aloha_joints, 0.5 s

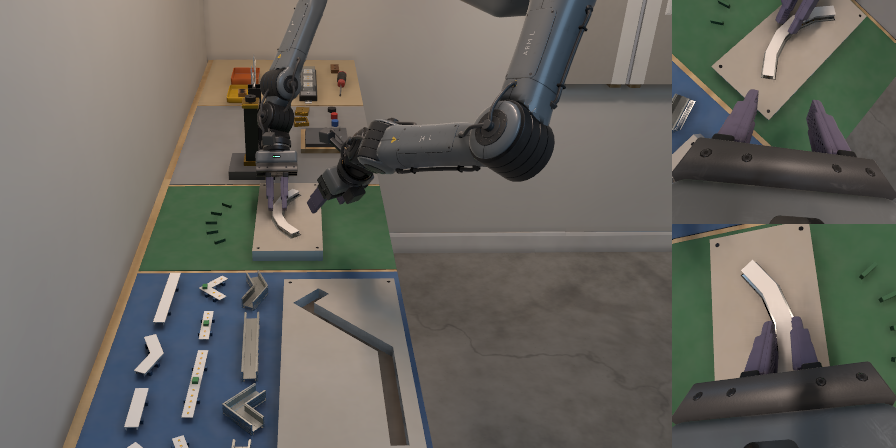R joints 44 49 -103 76 -12 15 -144, 398 -222 51, 16 62 -76, 97 -25 0, 20. L joints 32 32 -85 100 -22 -28 -137, 335 -49 137, 20 -61 -77, -95 -31 0, 60. Torso joints 728. Base. Camera 771 1261 845, -29 -83 -48, -95 32 2
[0.566, 0.552, -1.485, 1.742, -0.376, -0.489, -2.392, 0.64, 0.772, 0.854, -1.805, 1.334, -0.203, 0.269, -2.509, 0.22, 0.728, 0.000, 0.000, 0.000]

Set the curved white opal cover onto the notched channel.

[0.566, 0.552, -1.484, 1.741, -0.376, -0.489, -2.392, 0.64, 0.765, 0.838, -1.805, 1.306, -0.197, 0.280, -2.511, 0.15, 0.728, 0.000, 0.000, 0.000]
